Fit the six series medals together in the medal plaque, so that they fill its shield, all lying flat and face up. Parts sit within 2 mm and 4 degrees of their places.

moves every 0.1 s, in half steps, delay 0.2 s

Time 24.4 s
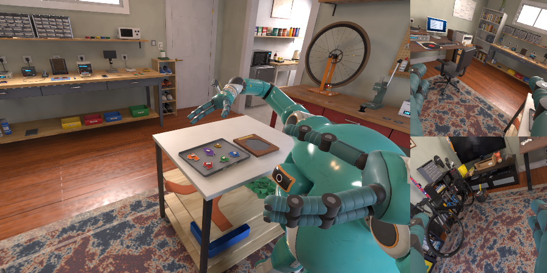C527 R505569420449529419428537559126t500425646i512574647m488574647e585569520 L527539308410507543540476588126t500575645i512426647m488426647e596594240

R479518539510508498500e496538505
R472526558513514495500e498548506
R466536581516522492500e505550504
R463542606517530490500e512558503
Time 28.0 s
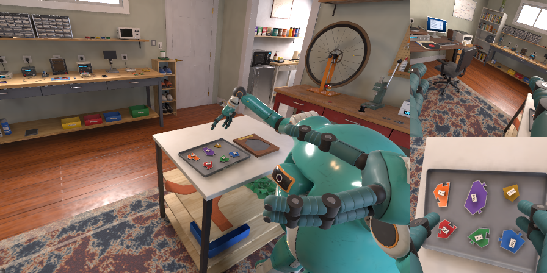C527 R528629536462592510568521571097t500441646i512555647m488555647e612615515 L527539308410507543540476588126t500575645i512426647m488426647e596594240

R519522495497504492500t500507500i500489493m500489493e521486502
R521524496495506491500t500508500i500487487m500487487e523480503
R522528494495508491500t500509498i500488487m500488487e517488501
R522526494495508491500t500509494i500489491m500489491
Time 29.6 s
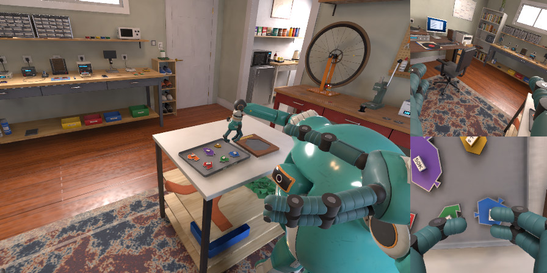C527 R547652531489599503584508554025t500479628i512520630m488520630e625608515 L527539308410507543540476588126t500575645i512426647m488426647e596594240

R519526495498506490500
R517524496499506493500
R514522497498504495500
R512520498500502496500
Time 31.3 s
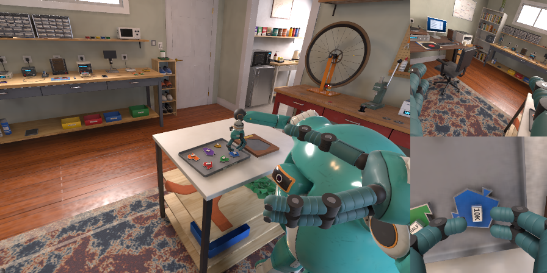C527 R554666529501600500588499547026t500478629i512521631m488521631e626612513 L527539308410507543540476588126t500575645i512426647m488426647e596594240

R500518500
R499514502
R500508500
hold
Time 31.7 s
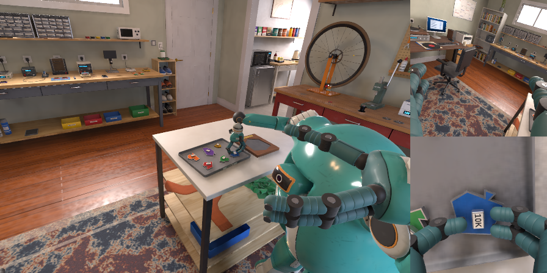C527 R554670529501600500588499547026t500478629i512521631m488521631e626613512 L527539308410507543540476588126t500575645i512426647m488426647e596594240

hold
R500500500t500504500i500496500m500496500
Rt500505500i500495500m500495500
Ri500495500m500495500
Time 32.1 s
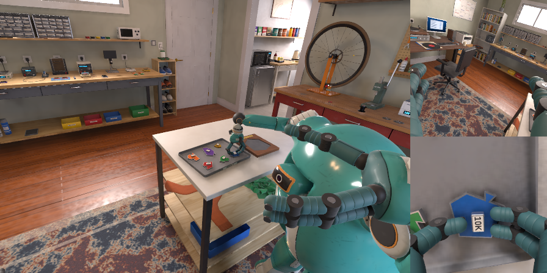C527 R554671529501600500588499547026t500478629i512521631m488521631e626613512 L527539308410507543540476588126t500575645i512426647m488426647e596594240

Rt500503500i500495500m500495500
Rt500502500i500495500m500495500
Rt500503500i500495500m500495500
Rt500503500i500494500m500495500
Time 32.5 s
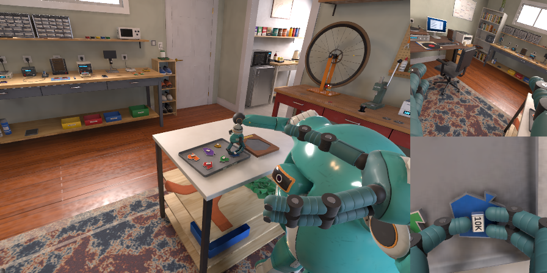C527 R554671529501600500588499547015t500483629i512515631m488515631e626613512 L527539308410507543540476588126t500575645i512426647m488426647e596594240

Rt500502498i500497498m500497498
Rt500510493i500492494m500492494
Rt500517488i500487491m500487491
Rt500518488i500486491m500486491
Rt500519488i500484491m500485491
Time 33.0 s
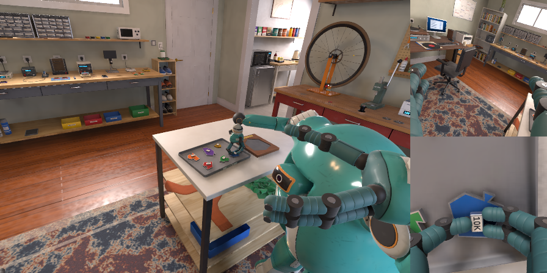C527 R554671529501600500588499547010t500484629i512512631m488512630e626613512 L527539308410507543540476588126t500575645i512426647m488426647e596594240

Rm500484491
hold
hold
R500486500
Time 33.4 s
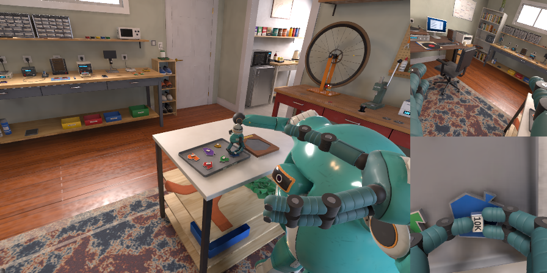C527 R554671529501600500588499547009t500486629i512512631m488512630e626613512 L527539308410507543540476588126t500575645i512426647m488426647e596594240

R504470502500504500500
R516452509500520500500e513488501
R532444516500538500500e527476503
R552460521500560500500e544472494
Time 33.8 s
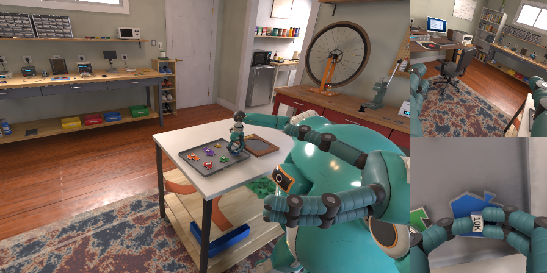C527 R554666529501600500590499544009t500485629i512512631m488512631e627612513 L527539309410507543540476588126t500575645i512426647m488426647e596594240

R566480529500576500500
R571494532500582500500e550498478
R571498532500582500500e550488479
R571502532501582498500e546492478
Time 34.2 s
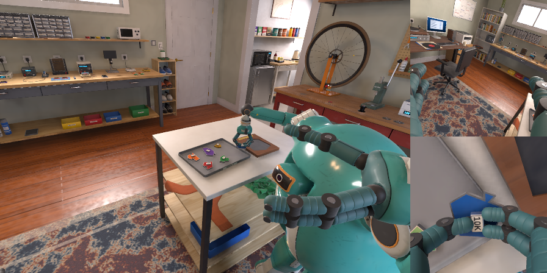C527 R566659535500600500600500497009t500485629i512512631m488512631e635608511 L527539308410507543540476588126t500575645i512426647m488426647e596594240

R569504531503582499500e539506475
R568508530503580499500
R562512528500572500500
R544518520500552500500
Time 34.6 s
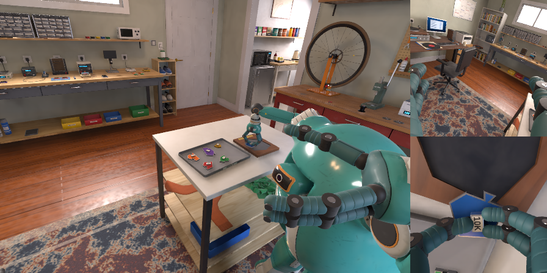C527 R582660542501600500579500438009t500485629i512512631m488512631e645608506 L528538308410507543540476588126t500575645i512426647m488426647e596594240

R523518512500530500500
R509510504501512498500
hold
R500500500
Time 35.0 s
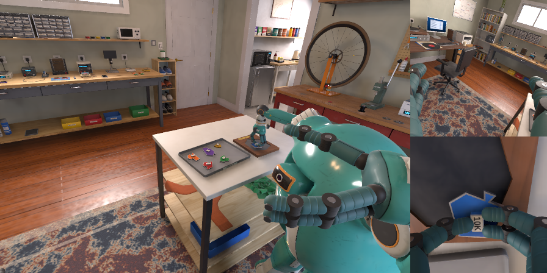C527 R590664546501600500553499415009t500485629i512512631m488512631e650611501 L527539309410507543540476588126t500575645i512426647m488426647e596594240

hold
hold
R499504497501498503500
R498510495502498505500
R497512497
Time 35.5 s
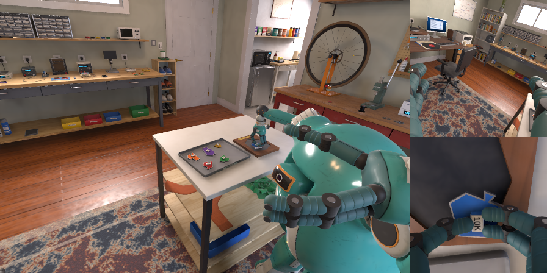C527 R590664546501600500554500416009t500485629i512512631m488512631e650611501 L527539309410507543540476588126t500575645i512426647m488426647e596594240

R498510499
R500508500
R500508500
R500506500
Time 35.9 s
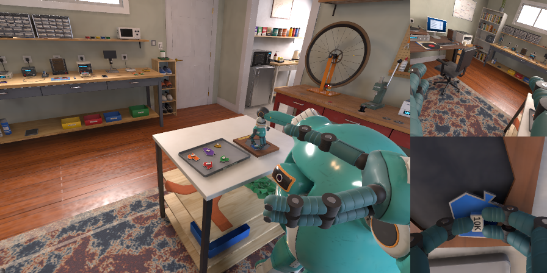C527 R590667545499600501554501416009t500485629i512512631m488512631e650612500 L527539309410507543540476588126t500575645i512426647m488426647e596594240

R501504498
R501504498
hold
hold
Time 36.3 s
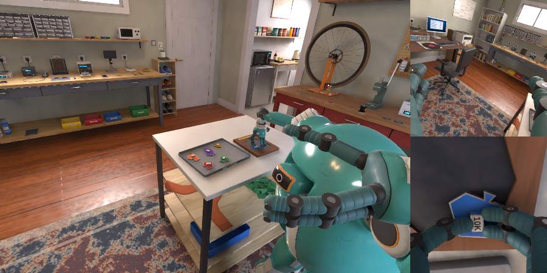C527 R590668545499600501554501416009t500485629i512512631m488512631e650613500 L527539309410507543540476588126t500575645i512426647m488426647e596594240

R500500500
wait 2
Rt500510494i500491496m500492496
Rt500500499i500499500m500499500
R500498500t500498500i500501500m500501500
Rt500497500i500503500m500503500
R500498500t500497500i500504500m500504500
R500496500t500493501i500508500m500508500
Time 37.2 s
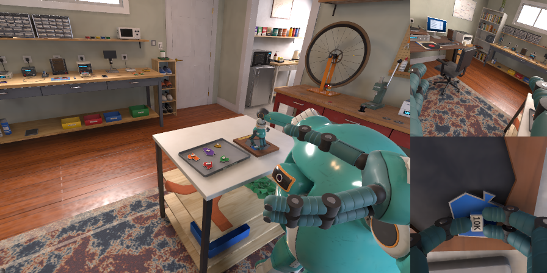C527 R590668545499600501554501416012t500483629i512513631m488513631e650613500 L527539308410507543540476588126t500575645i512426647m488426647e596594240

Rt500495500
Rt500497500
hold
Ri500501499
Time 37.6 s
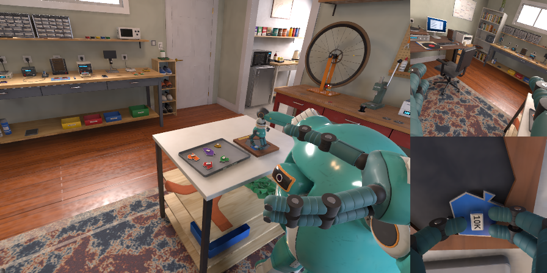C527 R590668545499600501554501416025t500478630i512520631m488520631e650613500 L527539308410507543540476588126t500575645i512426647m488426647e596594240

R500498500t500501500
R500484500
R496468498502496501500
R475456492507480503500
R453450483511460505500
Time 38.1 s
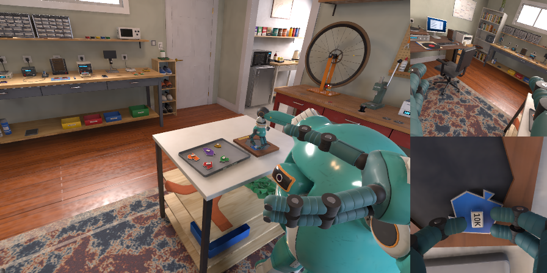C527 R590665545499600501554502416026t500478629i512521630m488521631e651612500 L527539309410507543540476588126t500575645i512426647m488426647e596594240

R432464476517440505500e488492512
R417484470524426504500
R408494466527420503500
R408494466529420499500
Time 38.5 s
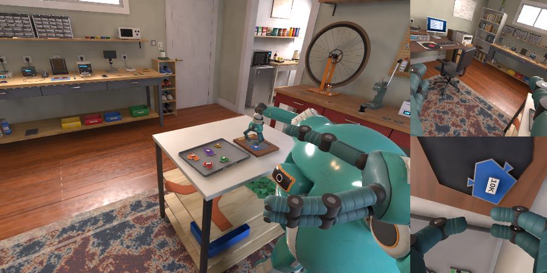C527 R576657540492599514584514448026t500478629i512521630m488521631e648608503 L527539308410507543540476588126t500575645i512426647m488426647e596594240

R407496463526420494500
R408498460524420488500
R413500455520418484500
R413500449515418480500
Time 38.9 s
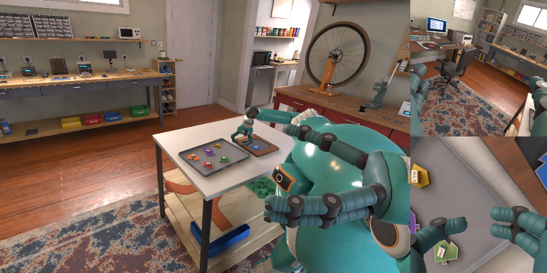C527 R558656533485596525599515502026t500478629i512521630m488521631e642605509 L528539308410507543540476588126t500575645i512426647m488426647e596594240

R416504446509420478500
R418506442504420476500
R421508439498420473500
R424510438494420474500e389456517 Le500500500
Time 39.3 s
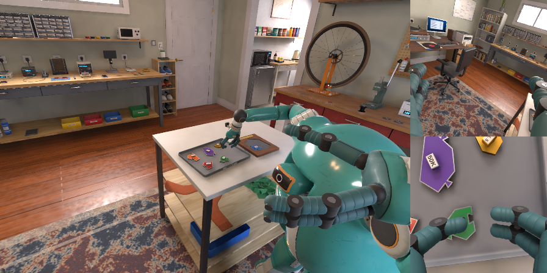C527 R539656522484596525580497560026t500478629i512521630m488521631e624596518 L527539308410507543540476588126t500575645i512426647m488426647e596594240

R433508442488426476500e404478506
R442508446487434479500e418512499
R444512447485436483500e428548492
R442520446483434484500e426564485
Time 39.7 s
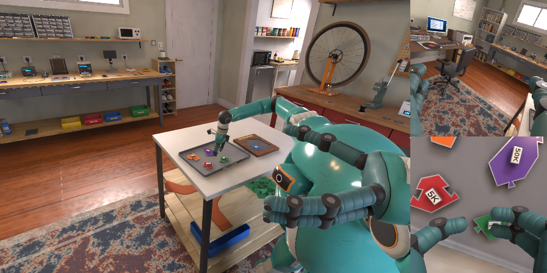C527 R523658508492599513532490594026t500478629i512521630m488521631e601587522 L527539308410507543540476588126t500575645i512426647m488426647e596594240

R451524456486444488500
R473528476492470494500
R491524490496488498500
hold
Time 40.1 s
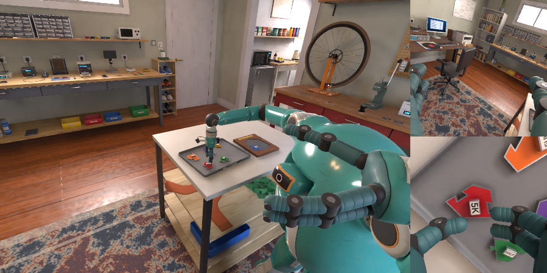C527 R513663498501600501489499599026t500478629i512521630m488521631e585598519 L527539308410507543540476588126t500575645i512426647m488426647e597594240

hold
hold
R499508502
R499516502
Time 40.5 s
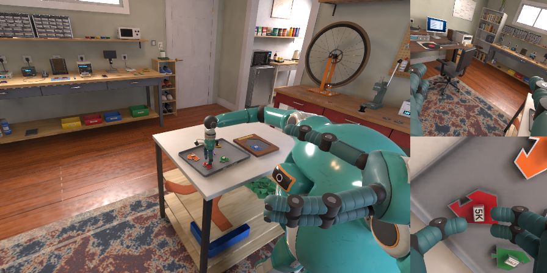C527 R512665497501600500486500599026t500478629i512521630m488521631e584600518 L527539308410507543540476588126t500575645i512426647m488426647e597594240

R500522500
R500522500
R500518500
R499514502
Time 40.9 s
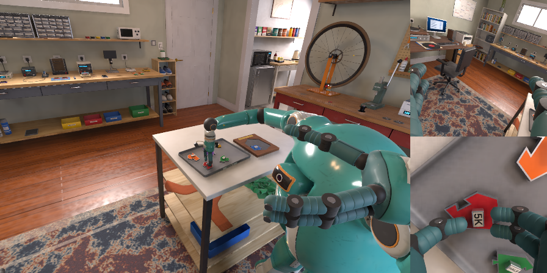C527 R512669497501600500486500599026t500478629i512521630m488521631e583602518 L527539308410507543540476588126t500575645i512426647m488426647e597594240

hold
R500502500
hold
hold
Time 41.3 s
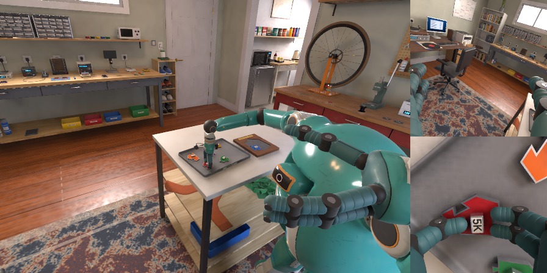C527 R512671498501600500486500599026t500478629i512521630m488521631e583603518 L527539308410507543540476588126t500575645i512426647m488426647e597594240

Rt500505500i500495500m500494499
hold
Ri500495500m500495500
Rt500503500i500495500m500495500
Ri500495500m500495500
Rt500498500i500495500m500495500
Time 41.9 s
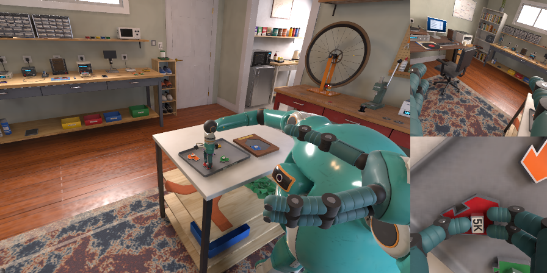C527 R512671498501600500486500599017t500483629i512517630m488516630e583603518 L527539308410507543540476588126t500575645i512426647m488426647e597594240

Ri500495500m500500499
Rt500504498i500498499m500498499
Rt500513493i500494496m500492495
Rt500518489i500489493m500487493
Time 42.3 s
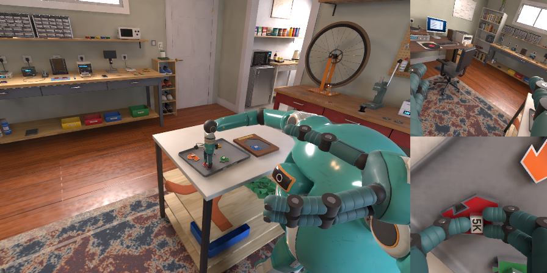C527 R512671498501600500486500599013t500482630i512512631m488512631e583603518 L527539308410507543540476588126t500575645i512426647m488426647e597594240

Ri500489493
Rt500516491i500487493m500486493
Rt500516490i500487492m500486492
Ri500486492m500485492
hold
R500492500t500517489i500485491m500484491
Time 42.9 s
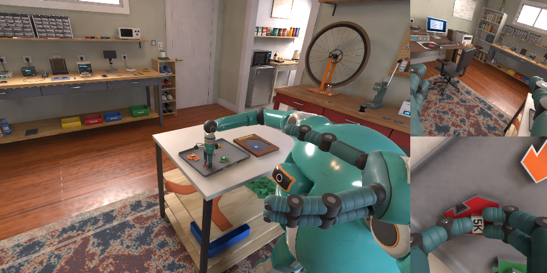C527 R512671498501600500486500599009t500485629i512512630m488512630e583603518 L527539308410507543540476588126t500575645i512426647m488426647e597594240

R500474500
R511456509502514501500m500484490
R532444528502536501500t500518488
R553452546500556500500i500484490m500483490e555444519
R566470555499572502500e572446515
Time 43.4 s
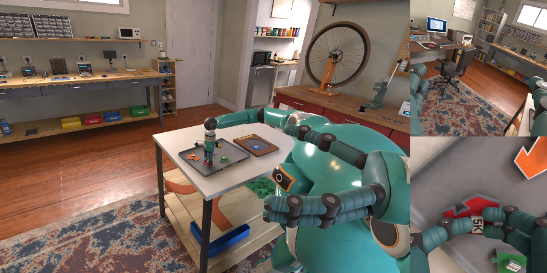C527 R513666498500600501490500600009t500485629i512512630m488512630e585600519 L527539309410507543540476588126t500575645i512426647m488426647e597594240

R572486560499580502500e580454510
R573486563500582500500e580470505
R577492565499582497500e579494498 Le500500500
R578492567500584500500
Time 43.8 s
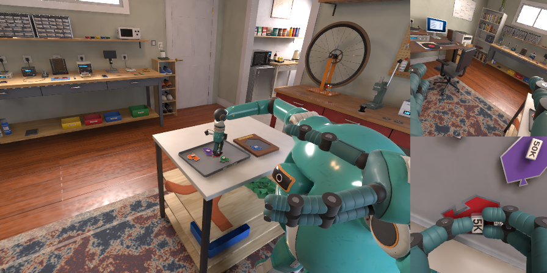C527 R529658512499600500548500588009t500485629i512512631m488512630e604587522 L528538309410507543540476588126t500575645i512426647m488426647e597594240

R579492570500588500500
R581496571500590500500
R582500569500590500500
R584506569501590498500
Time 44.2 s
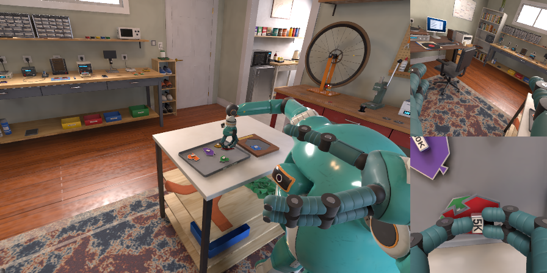C527 R544657525500600499588501548009t500485629i512512631m488512631e618589520 L527539309410507543540476588126t500575645i512426647m488426647e597594240

R581508571501590498500
R580510568500590500500
R580512568500590500500
R579514565500586500500
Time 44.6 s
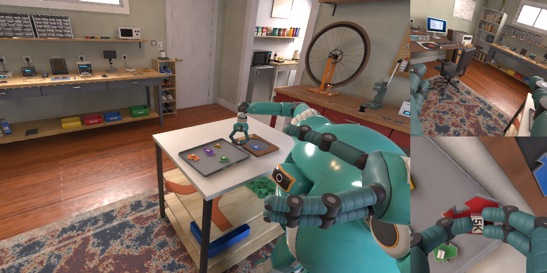C527 R562658540499600500598500481009t500485629i512512631m488512631e632593516 L527539309410507543540476588126t500575645i512426647m488426647e597594240

R572516560500578500500
R550518542501556498500
R528520522501530498500
R510512508500512500500
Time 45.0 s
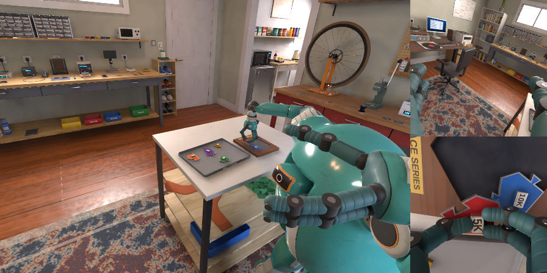C527 R579661555499600499566500425009t500485629i512512631m488512631e640596512 L527539309410507543540476588126t500575645i512426647m488426647e597594240

hold
hold
R500500500
R502506501
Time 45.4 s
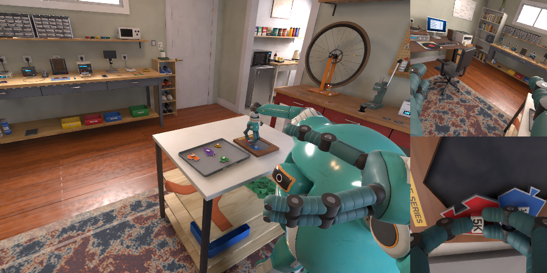C527 R582664558499600499554500416009t500485629i512512631m488512631e641598511 L527539309410507543540476588126t500575645i512426647m488426647e597594240

R502512501499500502500
R500512500
R500510500
R500508500
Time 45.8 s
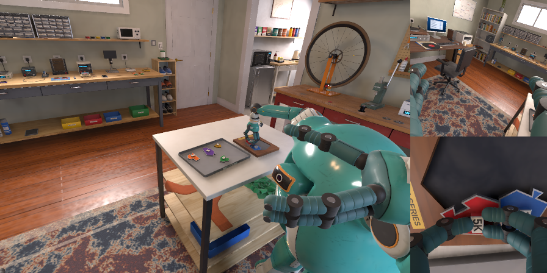C527 R582666558498600499555500416009t500485629i512512631m488512631e641598511 L527539309410507543540476588126t500575645i512426647m488426647e597594240

R500506500t500518489m500483489
R500506500
R500506500
R498504499
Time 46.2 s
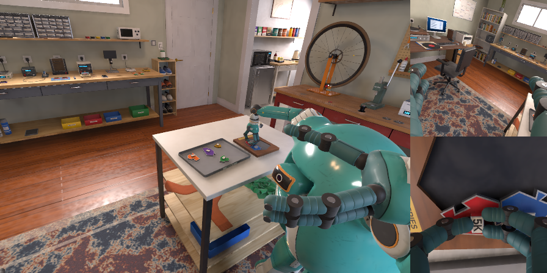C527 R582668558498600499555500416009t500485629i512512631m488511631e640600511 L527539309410507543540476588126t500575645i512426647m488426647e597594240

R499502497
hold
hold
hold
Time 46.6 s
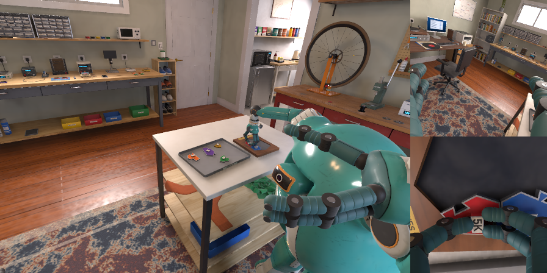C527 R582669558498600499555500416009t500485629i512512631m488512631e640600511 L527539309410507543540476588126t500575645i512426647m488426647e597594240

Rt500509495i500491495m500491495
Rt500500499i500499500m500499500
R500498500t500498500i500501500m500501500
R500496500t500497500i500503500m500503500
Rt500497500i500504500m500504500
R500496500t500493501i500508500m500508500
Rt500496500
